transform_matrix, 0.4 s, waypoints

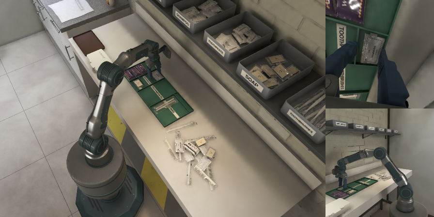R 626 257 38, 21 1 -98, 98 0 21, 55. Base. Camera -61 -843 1422, 32 49 -81, 84 -55 0
matrix: -0.003 0.978 0.210 0.626 1.000 0.001 0.011 0.257 0.010 0.210 -0.978 0.038; gripper: 0.055
base: 0.000 0.000 0.000

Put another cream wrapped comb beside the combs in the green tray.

matrix: -0.002 0.993 0.118 0.623 1.000 0.001 0.009 0.253 0.009 0.118 -0.993 0.063
